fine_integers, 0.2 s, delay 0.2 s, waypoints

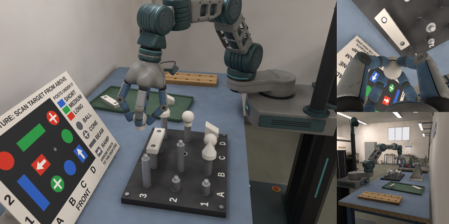R 500 509 184, 14 19 -97, -14 98 17, 32, tips 0 -26 157, 25 0 157, 0 25 157, -26 0 157. Base. Camera 296 1174 571, 16 -87 -47, -98 -18 0
50047,50868,18367,-1835,29662,2756,3164,0,-2572,15678,2517,0,15725,0,2493,15682,-2624,0,15704,0,0,0

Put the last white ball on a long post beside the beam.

46850,58592,17781,-1987,29633,2837,1701,0,-1399,15190,635,0,14834,0,810,14893,-751,0,14819,13,4,3
